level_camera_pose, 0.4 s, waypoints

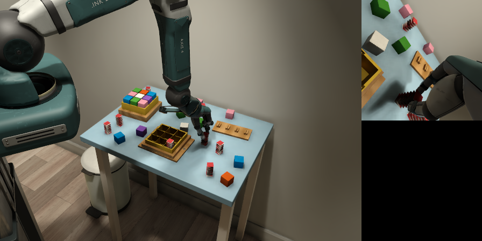R 100 677 856, 24 96 -15, 54 0 84, 8, tips 16 31 125, 16 62 126, 7 44 69. Base. Camera 743, 1 59 81, 100 -2 0
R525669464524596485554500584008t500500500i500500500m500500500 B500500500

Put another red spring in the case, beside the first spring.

R512668463525596487550499587000t501505499i501495499m500500498
